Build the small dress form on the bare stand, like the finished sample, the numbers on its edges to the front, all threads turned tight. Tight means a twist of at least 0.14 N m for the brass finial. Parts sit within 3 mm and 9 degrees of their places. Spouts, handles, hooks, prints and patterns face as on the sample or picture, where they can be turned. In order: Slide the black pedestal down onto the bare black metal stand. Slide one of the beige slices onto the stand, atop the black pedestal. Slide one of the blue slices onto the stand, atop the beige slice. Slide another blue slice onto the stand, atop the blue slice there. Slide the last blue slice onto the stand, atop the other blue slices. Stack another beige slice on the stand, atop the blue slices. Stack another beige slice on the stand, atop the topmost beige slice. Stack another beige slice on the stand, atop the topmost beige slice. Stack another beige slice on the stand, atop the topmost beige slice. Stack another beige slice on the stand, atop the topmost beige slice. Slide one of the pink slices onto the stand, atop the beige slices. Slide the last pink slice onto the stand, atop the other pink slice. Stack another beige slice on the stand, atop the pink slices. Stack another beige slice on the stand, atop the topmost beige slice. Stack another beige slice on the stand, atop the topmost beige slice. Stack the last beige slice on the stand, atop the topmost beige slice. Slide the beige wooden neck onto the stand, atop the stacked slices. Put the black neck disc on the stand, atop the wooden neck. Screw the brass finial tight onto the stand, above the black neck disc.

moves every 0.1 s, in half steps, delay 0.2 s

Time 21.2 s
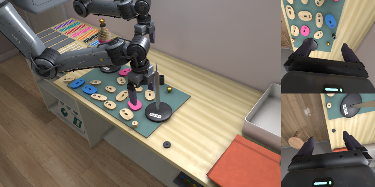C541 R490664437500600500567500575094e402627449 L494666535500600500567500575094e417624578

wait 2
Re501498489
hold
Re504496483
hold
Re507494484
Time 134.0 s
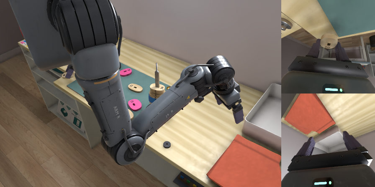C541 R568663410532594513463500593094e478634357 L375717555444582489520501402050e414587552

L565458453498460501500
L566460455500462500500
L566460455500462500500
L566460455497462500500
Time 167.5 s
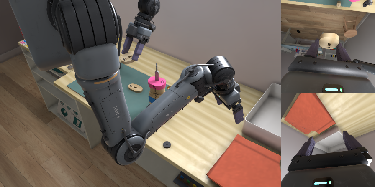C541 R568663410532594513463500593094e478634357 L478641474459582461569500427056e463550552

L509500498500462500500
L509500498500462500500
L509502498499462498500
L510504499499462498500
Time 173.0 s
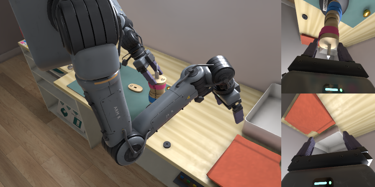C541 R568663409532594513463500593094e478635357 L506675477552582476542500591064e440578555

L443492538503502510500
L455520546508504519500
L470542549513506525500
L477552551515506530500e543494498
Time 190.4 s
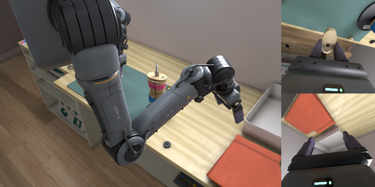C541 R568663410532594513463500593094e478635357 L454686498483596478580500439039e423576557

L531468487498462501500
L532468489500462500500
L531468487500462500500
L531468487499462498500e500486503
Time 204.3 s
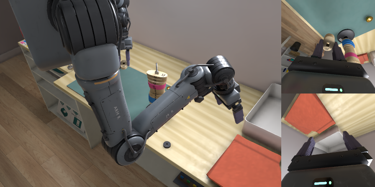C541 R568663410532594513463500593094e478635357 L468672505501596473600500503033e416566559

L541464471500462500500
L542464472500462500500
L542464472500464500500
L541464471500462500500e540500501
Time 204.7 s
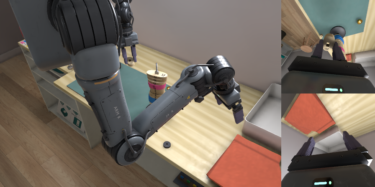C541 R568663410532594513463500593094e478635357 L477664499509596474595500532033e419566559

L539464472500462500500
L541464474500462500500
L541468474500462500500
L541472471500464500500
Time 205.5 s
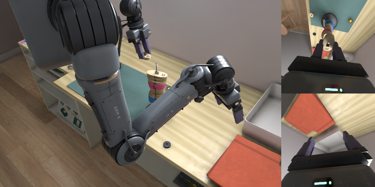C541 R568663410532594513463500593094e478635357 L496649486521596483563500577033e440568558

L539506472500478500500
L529506481500484500500
L515504490e524500491
hold
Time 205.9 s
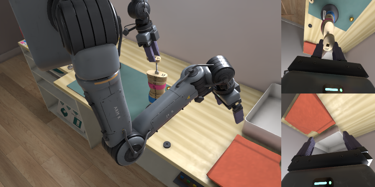C541 R568663409532594512463500593094e478635357 L505649479524596488546500589033e455572552

L500500500
hold
L500502500
L498510501500498500500
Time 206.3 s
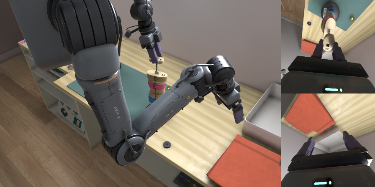C541 R568663410532594513463500593094e478635357 L507650478525596488543500591033e458572551

L498518501
L498522501
L500526500
L502538499
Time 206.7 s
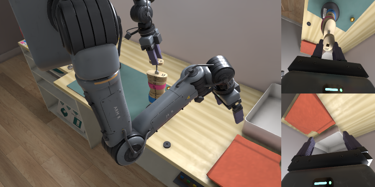C541 R568663410532594513463500593094e478635357 L507653478525596489542500591033e457573551

L499550498
L500546500
L500536500
L500526500
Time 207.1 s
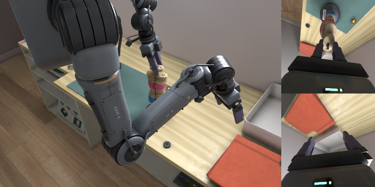C541 R568663409532594513463500593094e478635357 L507662478525596489542500591033e456578550

L497518500
L500508500
hold
L500502500
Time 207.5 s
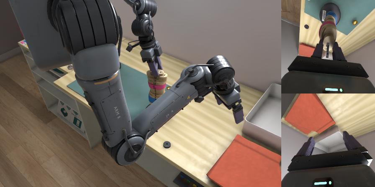C541 R568663410532594513463500593094e478635357 L507667478525596489542500591033e454581549

hold
L500502500500500500510
L500502500500500500509
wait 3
L500500500
L498496501
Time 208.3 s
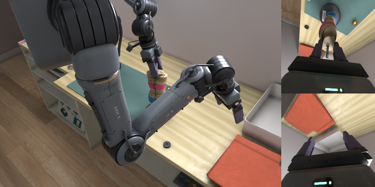C541 R568663410532594513463500593094e478635357 L507667478525596489542500591043e454581549

L485488507
L469480513
L447474524e452474527
L429478528e432470531
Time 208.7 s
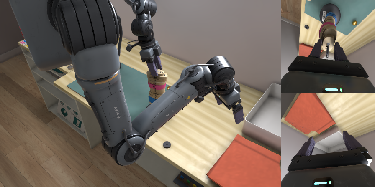C541 R568663409532594513463500593094e478635357 L506666479525596489542500591042e453581550

L418506527e414486525
L412540522e408496518
L410558518
L414564513
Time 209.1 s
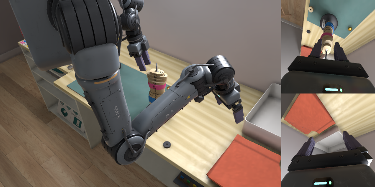C541 R568663410532594513463500593094e478634357 L492663484525596489542500591042e439576556

L420574502501500502500
L431582490
L451586470
L473588455500500500500
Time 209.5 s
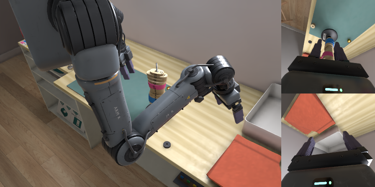C541 R568663410532594513463500593094e478635357 L473677487524597489542500591042e421577557

L498586439e549578462
L519578429501500502497
L536568425501500502497
L542564425
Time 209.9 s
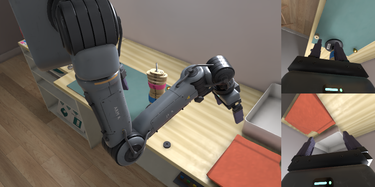C541 R568663410532594513463500593094e479635357 L466697477523597489542500591042e424591551

L543564433
L536564443e546554440
L523556465
L511542485
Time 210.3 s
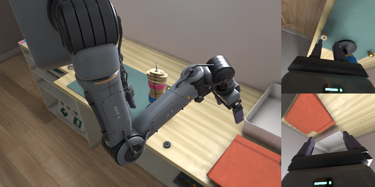C541 R568663409532594512463500593094e478635357 L474712462523597490542500591039e437608537

L503524497
hold
hold
hold
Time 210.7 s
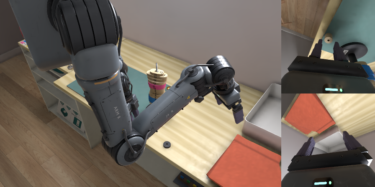C541 R568663410532594513463500593094e478635357 L478721457523597490542500591039e441614530

L500512500
L500526500500500503500
L499530498
L500524500500500500500
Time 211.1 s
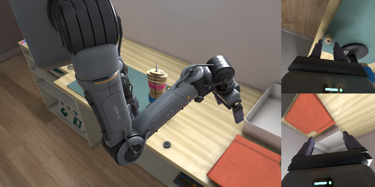C541 R568663410532594513463500593094e478635357 L478723457522597490542500591039e441614530

L500512503
hold
L500500500
L500500500500500500461
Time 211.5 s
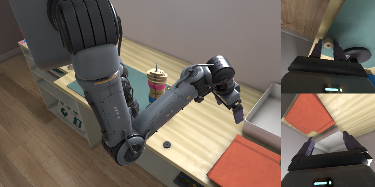C541 R568663409532594513463500593094e478635357 L478727457522597490542500591039e442616527

hold
L500500500
hold
hold
hold
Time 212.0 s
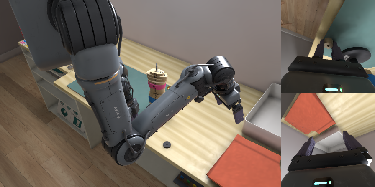C541 R568663410532594513463500593094e478635357 L478727457522597490542500591028e442616527

L500498500
L500484500
L501466502e501486517
L507438505e499474530
L511414507e494468539
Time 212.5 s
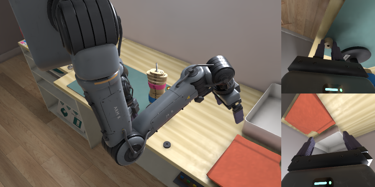C541 R568663409532594513463500593094e478635357 L478726456522597490542500591026e441615528

L513402510e491466539
L519398513e493468535
L520398514e498470528
L521398516e505474522
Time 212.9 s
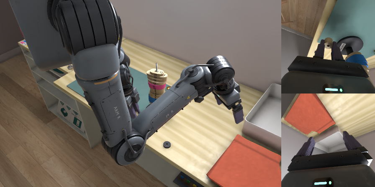C541 R568663410532594513463500593094e478635357 L479709458522597490542500591026e440609535

L523398515e517478514
L525398518e531480508
L527402519e546476505
L528402521e566458510
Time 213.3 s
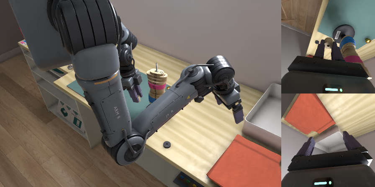C541 R568663410532594513463500593094e478635357 L484686461522597489542500591026e441603541

L532402523e584428518
L536406527e585402523
L540412529e570390524
L541420530e549386521
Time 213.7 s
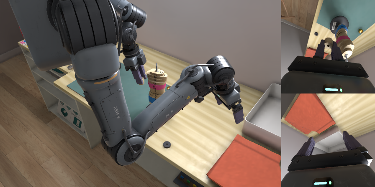C541 R568663409532594513463500593094e478634357 L490664465523597489542500591026e454593544

L548446535e522400523
L554472539e503428519
L546494532e493462514
L532504523
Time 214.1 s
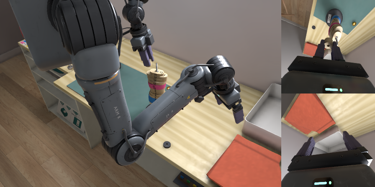C541 R568663410532594513463500593094e478635357 L500648473522597490542500591026e464569549

L517506511
hold
hold
L500500500
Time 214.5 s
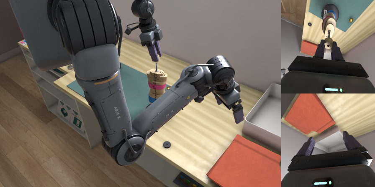C541 R568663410532594513463500593094e478635357 L507647478522597490542500591026e463565550

L500502500
L500512500
L500520500
L500518500
L500510500
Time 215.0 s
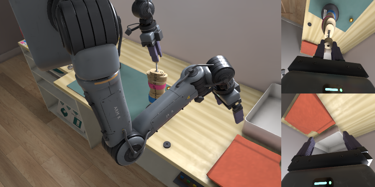C541 R568663410532594513463500593094e478635357 L507648478522597490542500591026e463565550

L500508500
L500508500
hold
hold
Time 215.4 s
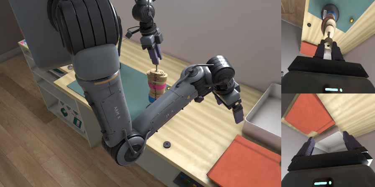C541 R568663410532594513463500593094e478635357 L507651478522597490542500591026e463567550

L500500500
hold
L500504500
L500520500
L500536500
L499542498
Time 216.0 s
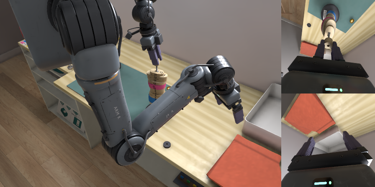C541 R568663410532594513463500593094e478635357 L507652478522597490542500591026e463568550

L500540500
L498524501
hold
hold
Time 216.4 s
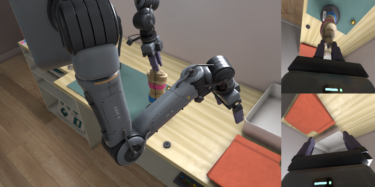C541 R568663410532594513463500593094e478635357 L507661478522597490542500591026e462573549

hold
L499502498500500500510
hold
hold
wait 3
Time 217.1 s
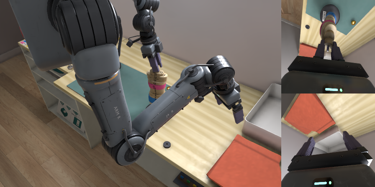C541 R568663410532594513463500593094e478635357 L507662478522597490542500591025e461573549

L510492497
L527480488
L544476478
L557478468501498502500e563488466
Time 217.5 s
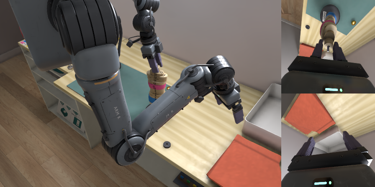C541 R568663410532594513463500593094e478635357 L508661478522597490542500591035e462573549

L557500459503496503500e572498449
L550538450504494507500
L537570445503492510503
L531582440503492510500
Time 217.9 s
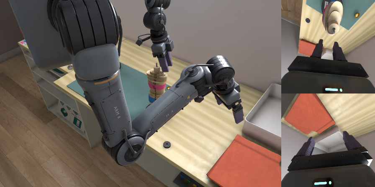C541 R568663410532594513463500593094e478635357 L519658471521597491540500591035e474571542

L523586441505492509505
L515588440505490509500
L505588438503490510506e531548413
L495588439503490510500e525546411
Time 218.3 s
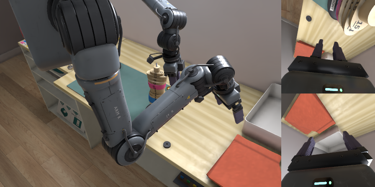C541 R568663410532594512463500593094e478635357 L526675458513599495535500594035e487582525

L487588441505490512500
L477590441503490513500
L467588442502492512504
L458584447502492509500
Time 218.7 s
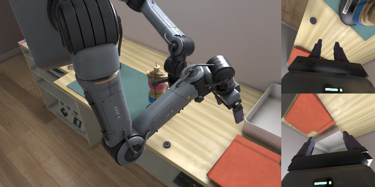C541 R568663410532594512463500593094e478634357 L526695445505600499527500596041e492593505

L456582451502492509500
L458580457502492509500
L466572469502494506500e479532432
L480562483e483522446
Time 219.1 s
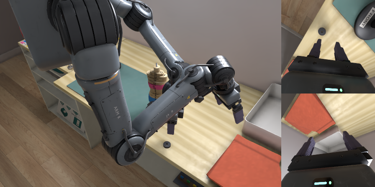C541 R568663410532594512463500593094e478634357 L517714433496600501521500598045e489605487

L492542494e486514465
Le496506485
L501502502
hold
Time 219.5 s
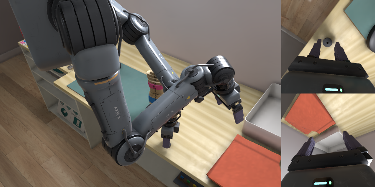C541 R568663409532594513463500593094e478635357 L512727428493600502518500598045e485610474

hold
L502508499
L502518499
L500520497498500501500
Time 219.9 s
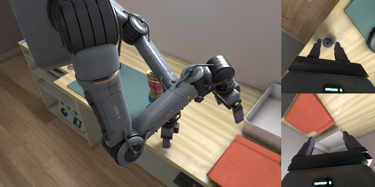C541 R568663410532594513463500593094e478635357 L512728428494600501518500598045e485610474

L499514498
L501508502
hold
hold
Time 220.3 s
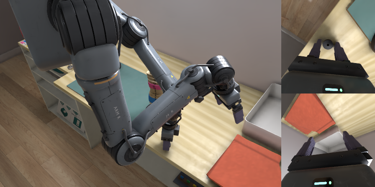C541 R568663409532594513463500593094e478635357 L513731428493600501518500598045e483611470

L499500498500500500460
L500500500500500500460
L500500500500500500460
hold
hold
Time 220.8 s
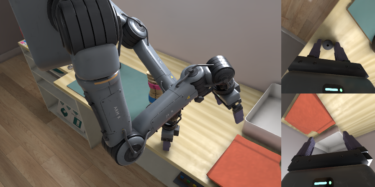C541 R568663410532594513463500593094e478635357 L513732428493600501518500598045e483612470

L500500500500500500466
hold
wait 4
L500480500
L503456503
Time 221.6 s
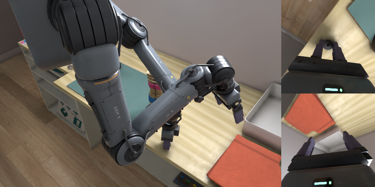C541 R568663410532594513463500593094e478635357 L513732428493600501518500598033e483612470

L514430520
L523414533
L530408545
L533408551e528452568
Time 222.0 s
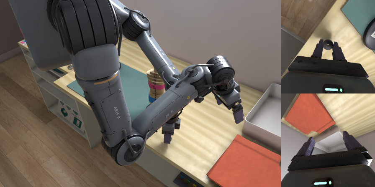C541 R568663409532594513463500593094e478635357 L514720430494600501518500598033e486609479

L530408554
L522408554
L512406555e511450566
L504404554e519430565
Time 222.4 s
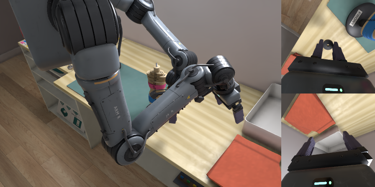C541 R568663410532594513463500593094e478634357 L521700442494600501518500598033e492599496

L495404554e522410563
L486406551e521396556
L476408549e511392556
L468408548e500396555
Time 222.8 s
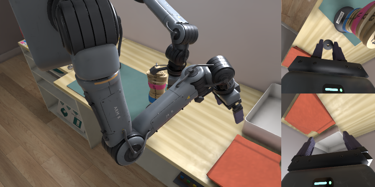C541 R568663410532594513463500593094e478635357 L521679453494600501518500598033e495584511

L459408548e489406552
L453414547e480410548
L454432554e470424551
Re500502497 L459452563e457448557
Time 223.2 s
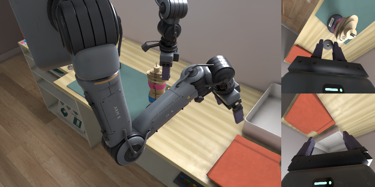C541 R568663410532594513463500593094e478635357 L515661463494600501518500598033e495561523

L472478560e457476552
Re500500500 L486498548
L494506526
hold
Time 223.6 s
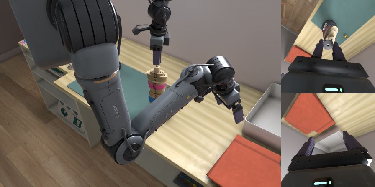C541 R568663410532594513463500593094e478634357 L506650475493600501518500598033e486549535

L503500500
hold
hold
L500508500
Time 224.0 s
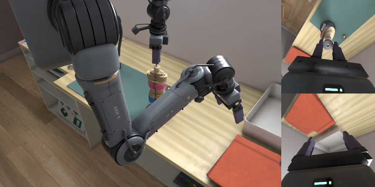C541 R568663409532594513463500593094e478635357 L506650479493600501518500598033e483550538

L500514500
L500514500
L500510500
L500508500
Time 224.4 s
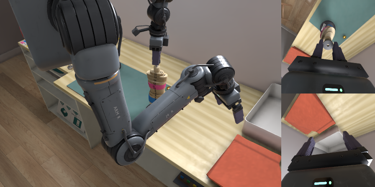C541 R568663410532594513463500593094e478635357 L506652479493600501518500598033e483551538

L500508500
hold
L500502500
hold
